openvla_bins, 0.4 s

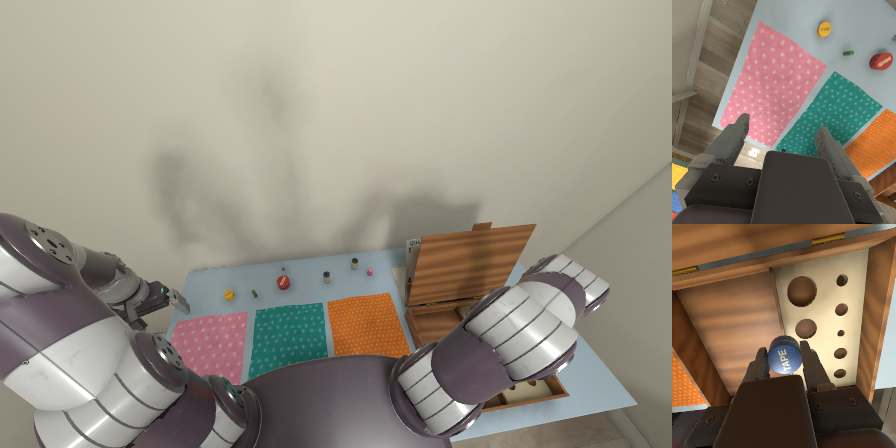R 512 353 762, -2 67 74, 99 -9 11, 44. L -451 246 588, 0 69 73, 89 -34 32, 94. Base. Camera 929, 0 -69 -72

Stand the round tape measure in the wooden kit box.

153 155 153 128 128 128 109 128 128 128 128 128 128 255 128 128 128
